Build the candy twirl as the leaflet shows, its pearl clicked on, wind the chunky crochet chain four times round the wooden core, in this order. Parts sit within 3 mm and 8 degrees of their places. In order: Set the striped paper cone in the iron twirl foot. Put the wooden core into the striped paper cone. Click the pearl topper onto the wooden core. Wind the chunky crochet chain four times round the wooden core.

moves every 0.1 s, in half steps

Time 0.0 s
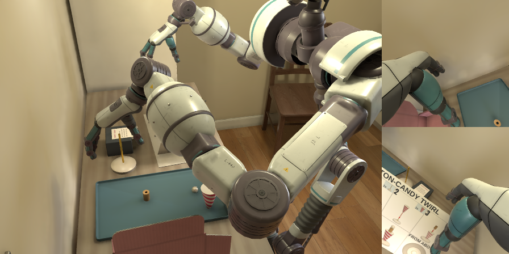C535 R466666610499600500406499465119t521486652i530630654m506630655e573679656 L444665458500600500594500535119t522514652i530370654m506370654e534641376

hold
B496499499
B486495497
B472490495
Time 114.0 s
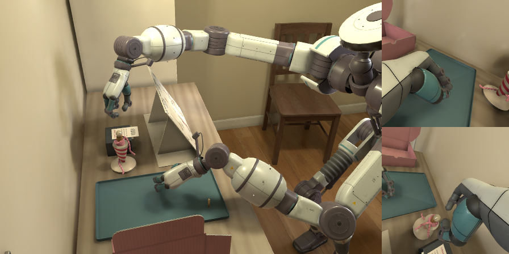C535 R428683536502600501446502416013t524535633i526582635m509555593e526649626 L470733492443568545562500578000t521448652i534436654m509437654e619738448

R436472527
R448478522 Lt500499500
R459482517 Lm500501500
R477490510
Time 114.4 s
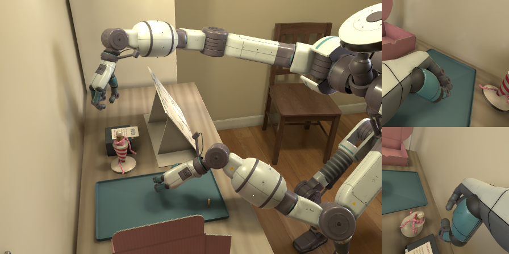C535 R417678541502600501446502416013t524535633i526582635m509555593e524646616 L470732492443568545562500578000t522448653i534436655m509436654e619738448

R492498503 Lm499500500
Li499501500
R500500500 Lt500500499
Lt501499499m500501499
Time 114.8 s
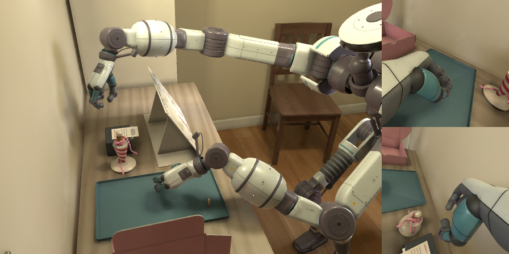C535 R416678541501600502446502416013t524535633i526582635m509555593e523646615 L470732492443568545562500578000t521448653i534435655m508436654e619738448

Li500502499
Lt500498500i500502499m501501500
Lm501501500
hold
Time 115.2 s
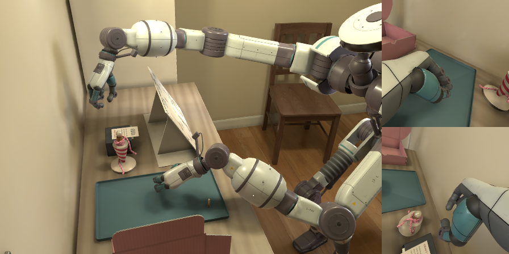C535 R416678541501600502446502416013t524535633i526582635m509555593e524646615 L470732492443568545562500578000t521448653i534436655m509436654e619738448

hold
hold
hold
Lt501499499
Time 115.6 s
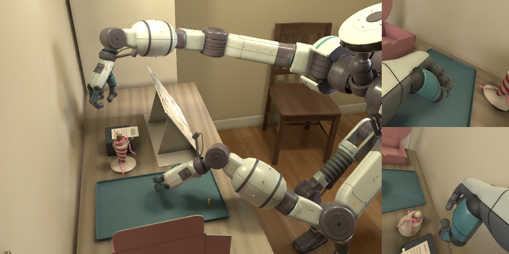C535 R416678541501600502446502416013t524535633i526582635m509555593e523646615 L470732492443568545562500578000t522448653i534436655m509436654e619738448

hold
hold
L510482499t500498499
L520466496t500502500i500498500m500497500
L527450494t500512501i501493500m500488501
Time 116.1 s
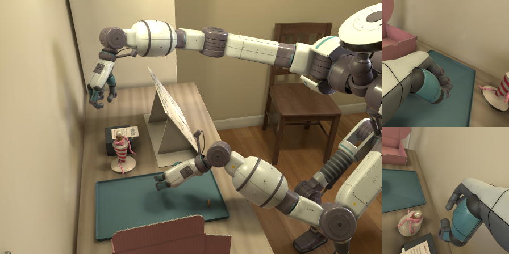C535 R416678541501600502446502416013t524535633i526582635m509555593e523646615 L472729491443568545562500578000t522449652i534436654m509436654e619738447

L529448494t500520501i502480501m501479501e503484480
L526448496t500521501i500480501m500483500e501482480
L524456496i499484500m500487499e501486482
L520466498
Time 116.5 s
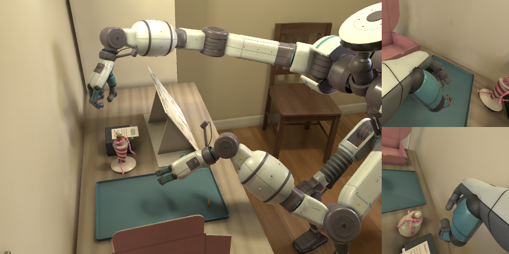C535 R416678541501600502446502416013t524535633i526582635m509555593e524646615 L478719490443568545562500578035t522471654i534415655m509415654e620735443

L516470497
L508482499
L502494500
hold
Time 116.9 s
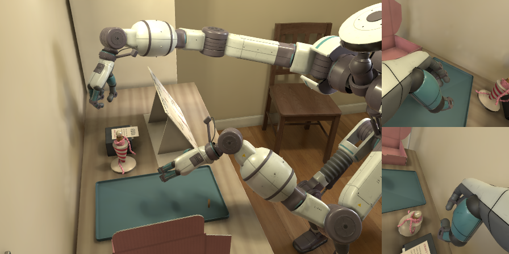C535 R416678541501600502446502416013t524535633i526582635m509555593e524646615 L480715490443568545562500578040t522473654i534412655m509412654e620734442

hold
L500500500
hold
hold
L500498502
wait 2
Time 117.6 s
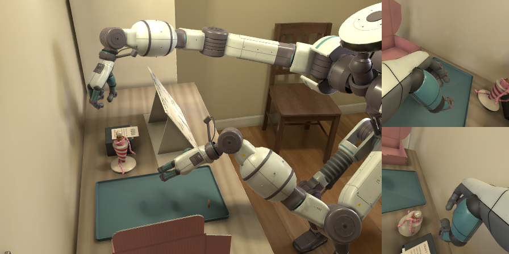C535 R416678541501600502446502416013t524535633i526582635m509555593e524646615 L480715490443568545562500578040t522473654i534412655m509412654e619734442

hold
hold
hold
hold
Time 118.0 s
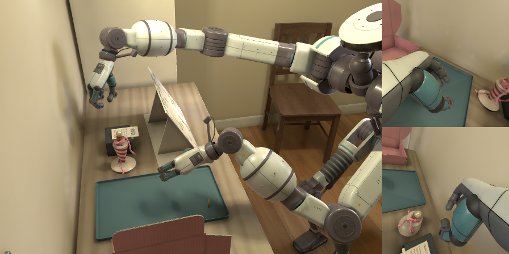C535 R416678541501600502446502416013t524535633i526582635m509555593e524646615 L480715490443568545562500578040t522473654i534412655m509412654e619734442

hold
hold
